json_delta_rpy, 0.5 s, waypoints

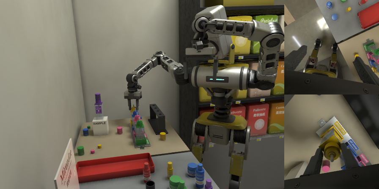R 141 -533 951, 0 0 -100, -22 97 0, 42. L 404 -10 1237, 0 0 -100, 0 -100 0, 110. Base. Camera 1290 244 1395, -83 -51 -24, -51 86 -5

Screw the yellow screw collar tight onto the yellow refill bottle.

{"right": {"position": {"x": 0.5, "y": 0.0, "z": 0.0}, "rotation": {"roll": -0.1, "pitch": 0.0, "yaw": 61.7}}, "left": {"position": {"x": 0.1, "y": 0.0, "z": 0.0}}}
